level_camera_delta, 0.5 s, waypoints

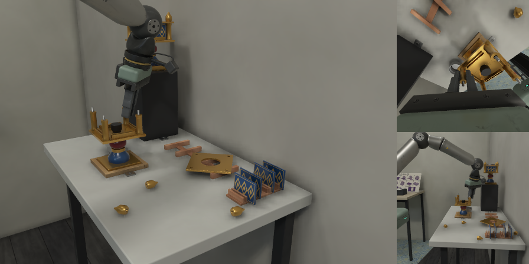R -177 234 842, -25 97 5, -18 0 -98, 14. Base. Camera 357, 0 32 95, 100 -1 0

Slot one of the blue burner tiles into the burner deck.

R500491500500500500515 B500500500
